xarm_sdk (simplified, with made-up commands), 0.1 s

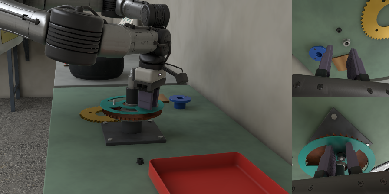R 500 -188 110, -6 4 -100, -51 -86 0, 23. L 534 45 161, 0 0 -100, -92 38 0, 30. Base. Camera 419 -1238 418, 7 96 -27, 100 -6 3
right.set_servo_cartesian([500.4, -187.6, 109.7, -179.9, 4.1, -30.6])
right.set_gripper_position(208)
left.set_servo_cartesian([534.0, 45.2, 161.2, -180.0, -0.1, -112.4])
left.set_gripper_position(271)
base.move(0.0, 0.0, 0.0)

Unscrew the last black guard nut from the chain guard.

right.set_servo_cartesian([496.4, -191.7, 109.7, -179.9, 4.1, -58.2])
left.set_servo_cartesian([533.8, 45.3, 161.2, -180.0, -0.1, -112.4])
base.move(0.0, 0.2, 0.0)
